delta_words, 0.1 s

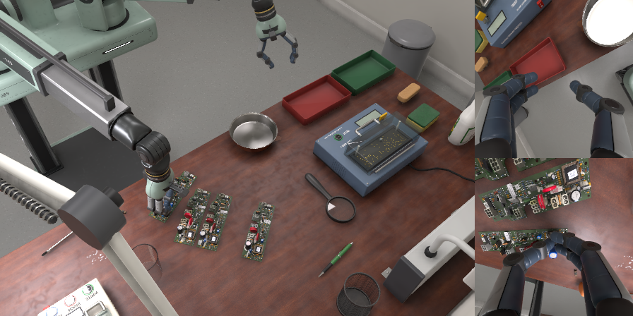R -185 1025 642, -1 100 0, -45 0 -89, 0, tips 0 -8 144, 12 3 144, -12 9 147. L 145 891 1087, 35 91 -21, -94 34 -7, 50, tips 0 34 146, 12 -33 147, -12 -33 147. Camera 1071, 1 79 62, 100 -1 0

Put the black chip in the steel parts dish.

R up 6t500506497i500499499m500493497 L open 1t500500500i500500500m500500500
